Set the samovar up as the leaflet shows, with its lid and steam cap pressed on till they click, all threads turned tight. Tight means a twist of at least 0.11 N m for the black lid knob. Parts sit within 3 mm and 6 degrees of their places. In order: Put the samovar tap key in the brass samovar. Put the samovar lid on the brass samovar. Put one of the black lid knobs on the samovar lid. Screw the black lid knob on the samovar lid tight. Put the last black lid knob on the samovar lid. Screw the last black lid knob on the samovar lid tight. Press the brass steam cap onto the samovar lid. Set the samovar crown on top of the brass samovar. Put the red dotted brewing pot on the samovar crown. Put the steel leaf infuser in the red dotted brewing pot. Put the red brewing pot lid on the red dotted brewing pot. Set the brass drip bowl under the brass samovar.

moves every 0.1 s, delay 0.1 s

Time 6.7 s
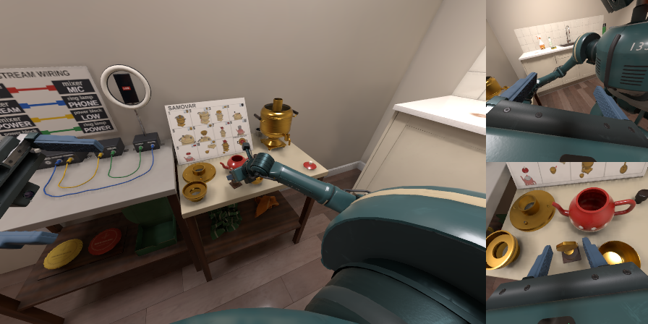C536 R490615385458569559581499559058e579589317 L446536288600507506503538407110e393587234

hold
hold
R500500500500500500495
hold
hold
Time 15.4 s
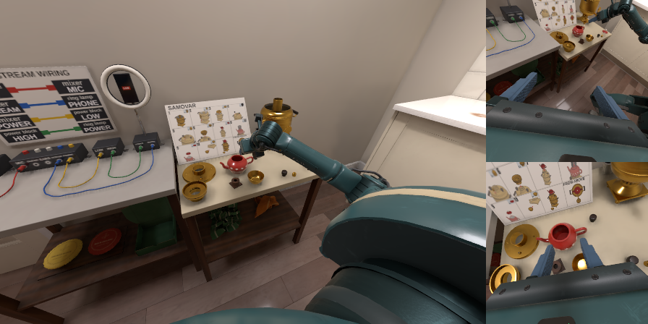C536 R501591392476569568594498534050e578579325 L392559266538554575589499455110e387576169

R460505468 L474511487491485503500
R464505471 L477509489493487503500
R469504475e473505505 L481508491494489502500
R476503481e482497507 L485506493495492502500
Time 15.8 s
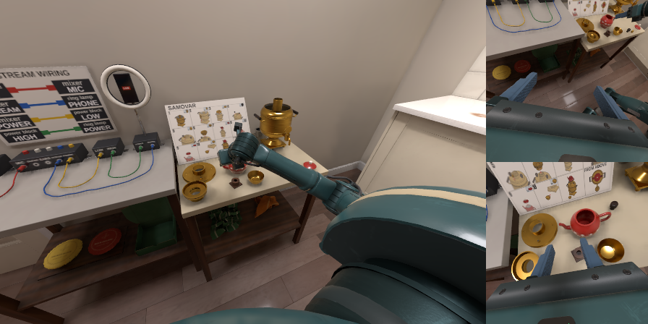C536 R484593379476569568594498535050e565585326 L381563261519565573597499476110e388576165

R483502486e488494507 L489505495496494502500
R491501493e494495505 L494503497
R497501498499500500500 L498501499499499500500
hold
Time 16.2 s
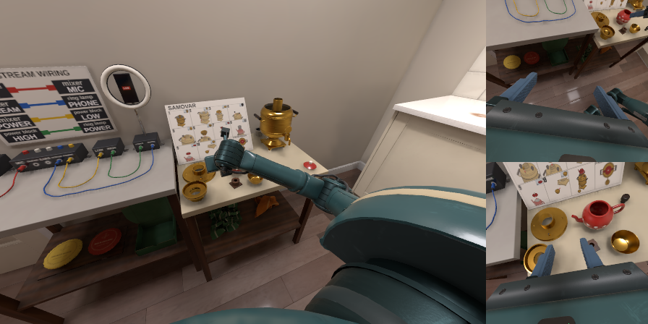C536 R477594373476569569594498534050e559584329 L376565258511570571599500485110e389575164

hold
R500499500 L500499500
R500495500e500495500 L500495500e501495500
R500487500e500487499 L500487500e501487500
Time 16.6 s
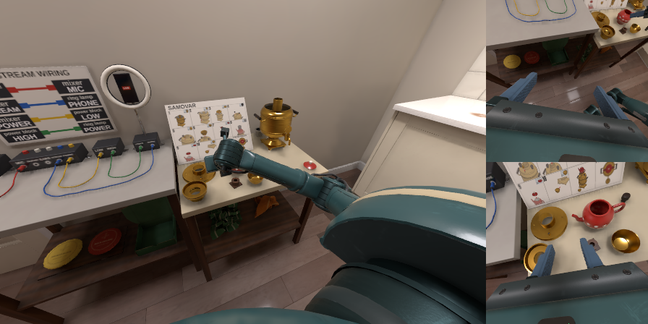C536 R477594373476569568594498534050e559584329 L376565258511570571599500485110e389575164

R500479500e500480500 L500479500e500480500
R500475500e499477501 L501475500e499476500
R500474500e499477502 L500474500e498475500
R500477500e499479501 L500477500e499478500
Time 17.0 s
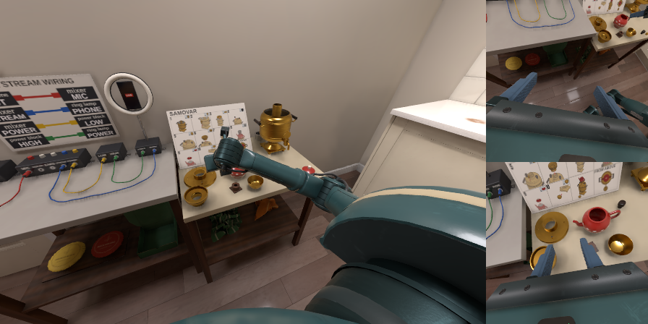C536 R477593373476569568594498534050e559585329 L376564258511570571599500485110e388575164

R500482500e500481499 L500482500e501482500
R500489500e502484498 L500489500e504487499
hold
hold
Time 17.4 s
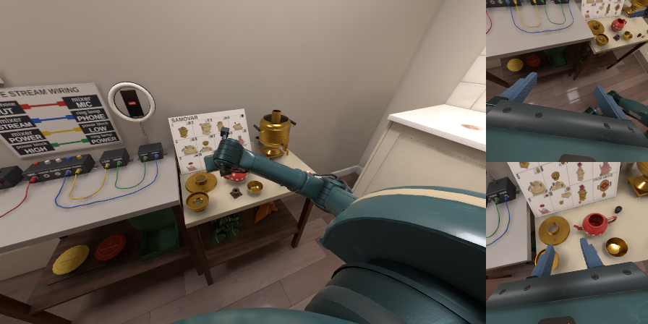C536 R477594373476569568594499534050e559585329 L376566258511570571599500485110e388575164

hold
hold
hold
B501499500
B504496500
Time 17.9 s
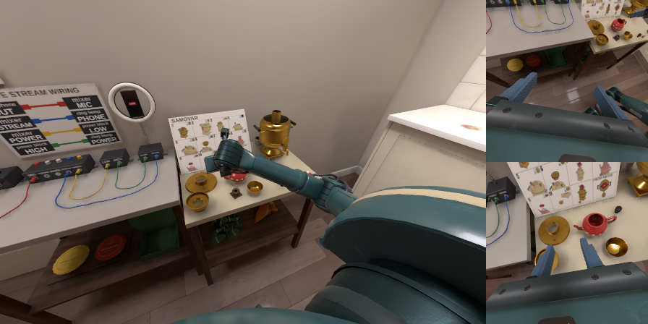C536 R477594373476569568594498534050e559584329 L376566258511570571599500485110e389575164

B509490500
B514485500
B519480500
B523475500
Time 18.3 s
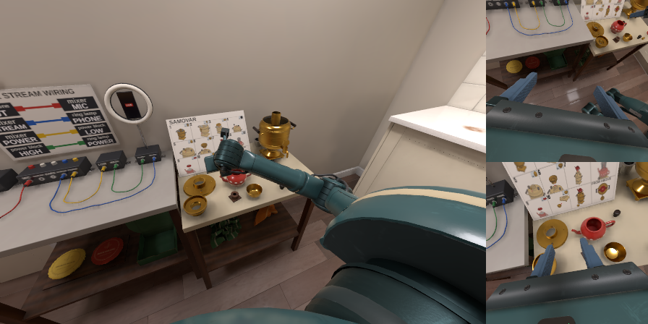C536 R477594373476569568594498534050e558584328 L376566258511570571599500485110e388575163

B526471500
B529468500
B531466500
B533464500
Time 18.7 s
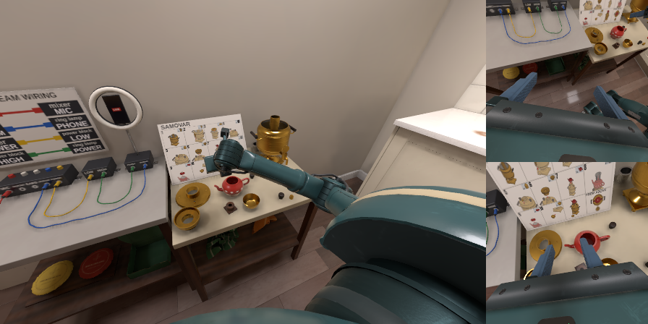C536 R477594373476569568594498534050e558584327 L376566258511570571599500485110e388575162

B534463500
B534463500
B533464500
B531466500
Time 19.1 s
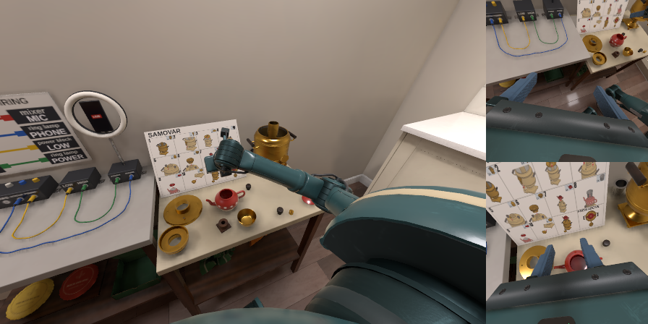C536 R477594373476569568594499534050e558584326 L376566258511570571599500485110e388575161

B529468500
B527471501
B523475501
B519479500
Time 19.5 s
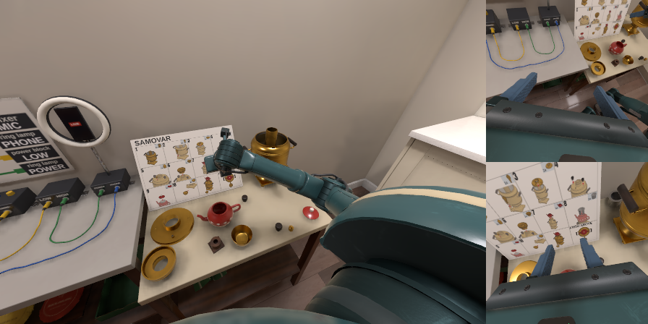C536 R477594373476569568594499534050e558584327 L376566258511570571599500485110e388575162

B515484499
B510489500
B505494500
hold
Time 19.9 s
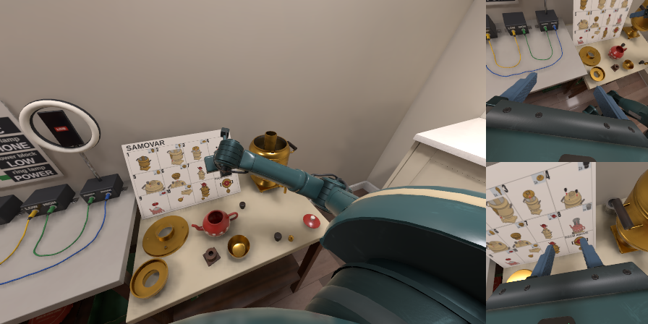C536 R477594372476570568594499534050e559584328 L376566258511570571599500485110e389575163

hold
hold
hold
R499501499500499500526
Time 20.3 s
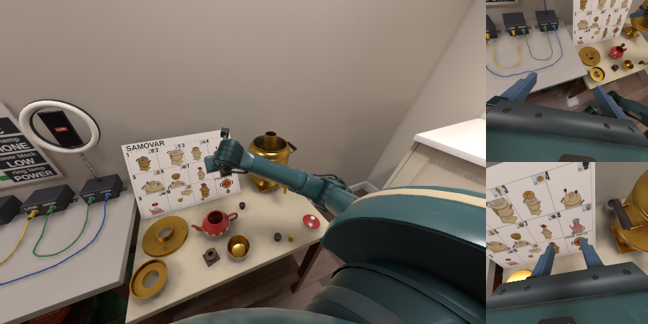C536 R477594373476569568594498534050e559584329 L376566258511570571599500485110e389575164

R493505493499497499500
R486511486498493499500
R478516478498489498500
R473521471497486498500
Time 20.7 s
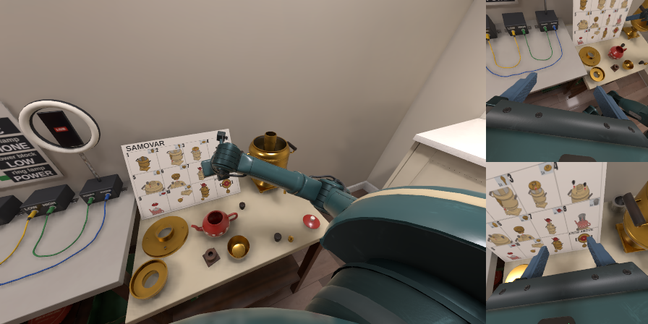C536 R473597369472571565591498541076e558585329 L376566258511570571599500485110e389575164

R469524467497485497500
R466526465496483497500
R465526464496482497500
R466526464496483497500
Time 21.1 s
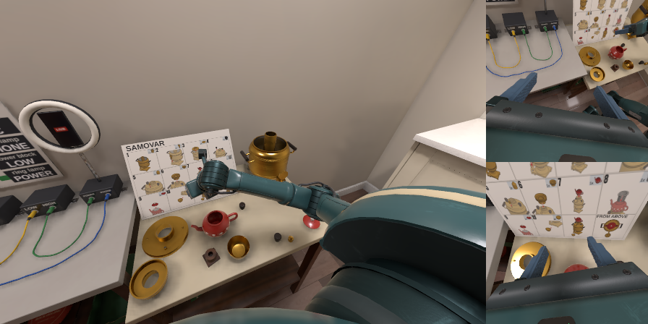C536 R459608354462575553579497561076e552589327 L376566258511570571599500485110e389575164

R466527463496483497500
R466526463496482497500
R467526464496482497500
R469524468496484498500
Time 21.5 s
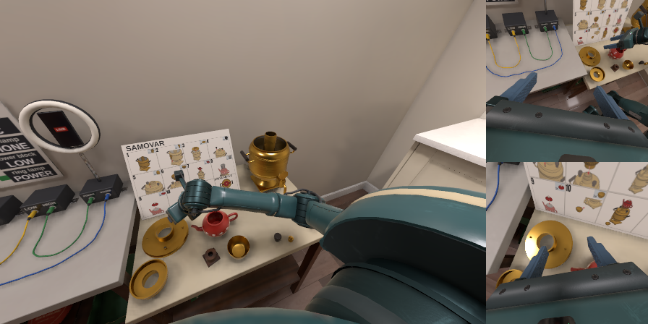C536 R444619338453580538560497580076e543593324 L376566258511570571599500485110e389575164

R475522478497489499500
R481520489499493499500
R488515497
R493510501
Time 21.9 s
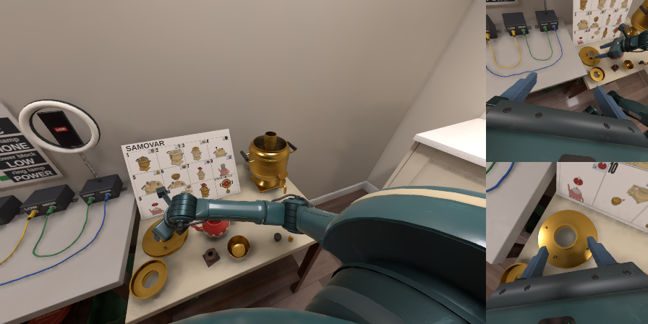C536 R434629330451582528547499588076e536596321 L376566258511570571599500485110e389575164

R497506502
R498503501
hold
hold
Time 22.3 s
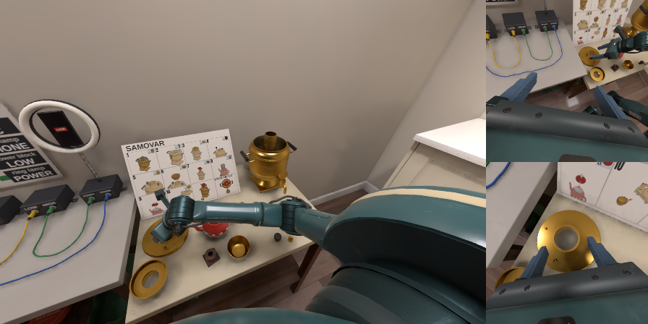C536 R433631331450582528547499588076e534596320 L376566258511570571599500485110e389575164

hold
R497505502
R493511504499500500500
R490515504
R490515505
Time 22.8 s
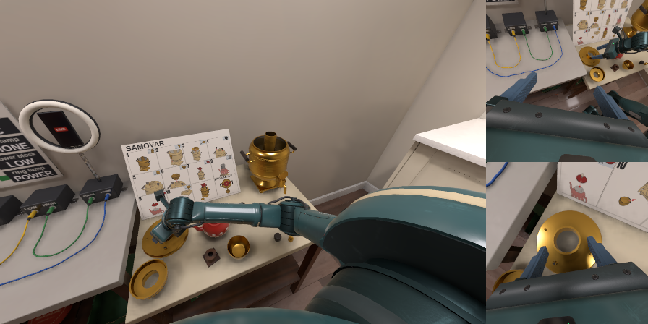C536 R431633331450582527547499588076e533596320 L376566258511570571599500485110e389575164

R492513504
R495509503
R498504501
hold
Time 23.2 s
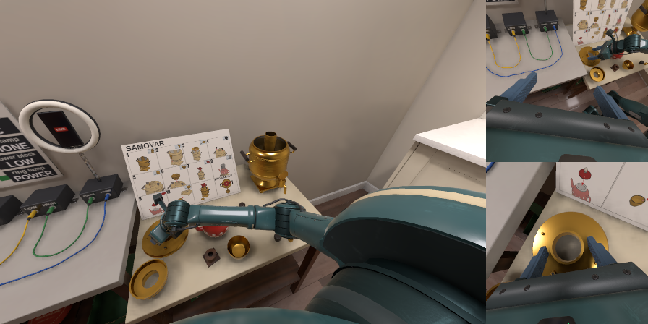C536 R428638333450583527547499588076e530597318 L376566258511570571599500485110e389575164

hold
R500500500500501500460
R500500500500501500460
R500500500500500500460
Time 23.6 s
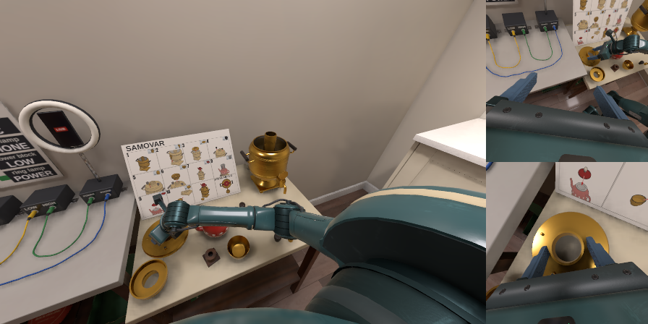C536 R428639333451582528548499588068e530597318 L376566258511570571599500485110e389575164

R500500500500500500460
R500500500500500500490
R500500500500500500490
R500500500500500500490
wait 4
R500490500
R500478500
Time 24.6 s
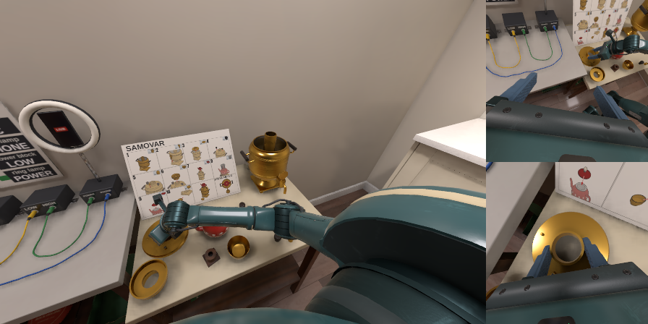C536 R428639333451582528548499588059e530597318 L376566258511570571599500485110e389575164

R500465500
R502458501
R509454505
R517453512
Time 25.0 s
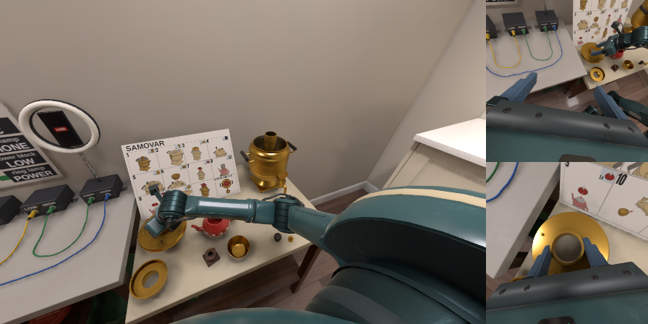C536 R428626333451583527548499588059e529594321 L376566258511570571599500485110e389575164

R526460518
R532466523
R536471526
R537472527
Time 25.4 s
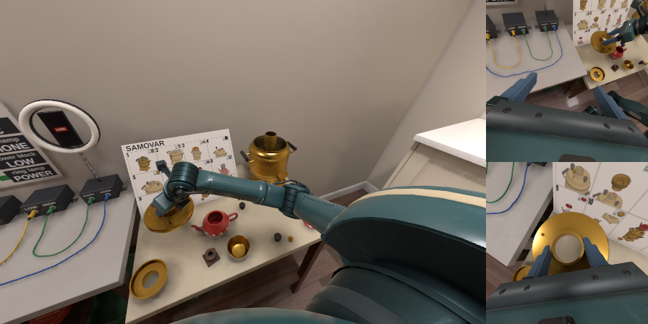C536 R438609340451583527548500588059e536587328 L376566258511570571599500485110e389575164

R538472527
R538472526
R537472526
R537473526
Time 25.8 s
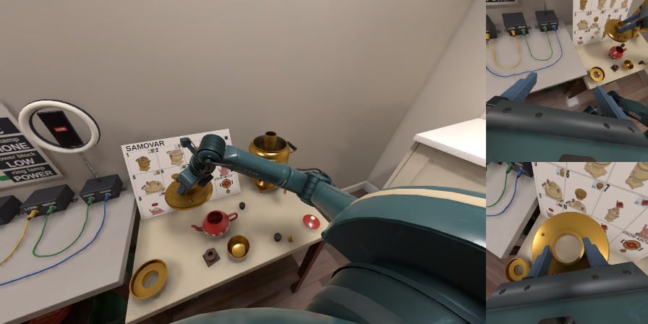C536 R454597352451583527548500588059e550581332 L376566258511570571599500485110e389575164

R537472526
R537472526
R537472526500500500500
R537473526
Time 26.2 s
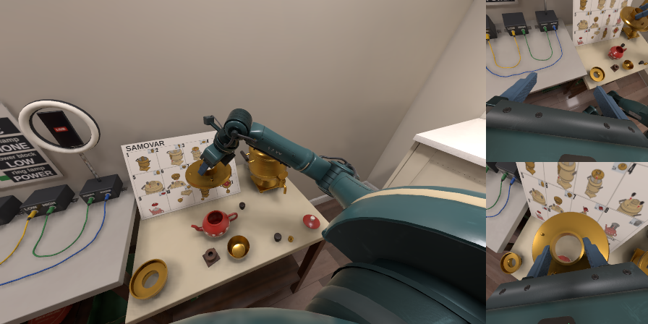C536 R470585363451583527548500588059e563573334 L376566258511570571599500485110e389575164

R537472526
R537473526
R538475527
R539478528
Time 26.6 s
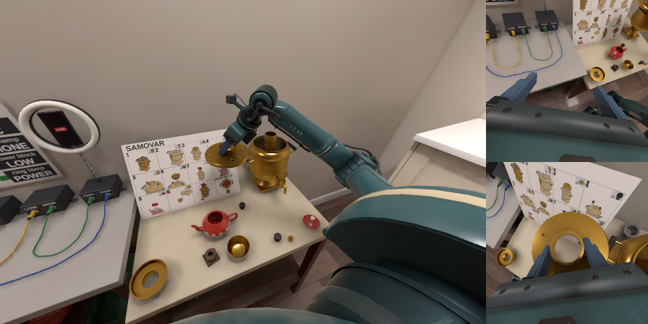C536 R486573374451583527548500588059e573565333 L376566258511570571599500485110e389575164

R541482528
R541485529
R542490530
R542494530
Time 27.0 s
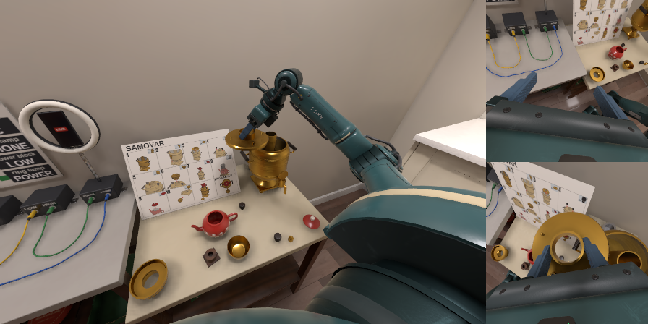C536 R503566386451583527548501588059e580560332 L376566258511570571599500485110e389575164

R541497529
R539498528
R532500522
R523503516
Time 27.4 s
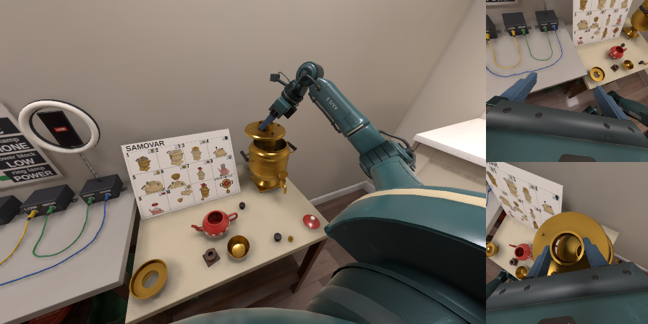C536 R521564399451583526548501588059e584557330 L376566258511570571599500485110e389575164

R512506509
R504507503
R500506500
R500503500
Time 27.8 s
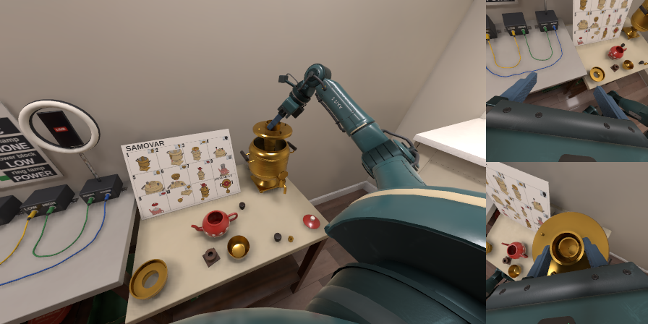C536 R527567404451583527548500588059e585556330 L376566258511570571599500485110e389575164

hold
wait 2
R500499499
R500499499500500501500
hold
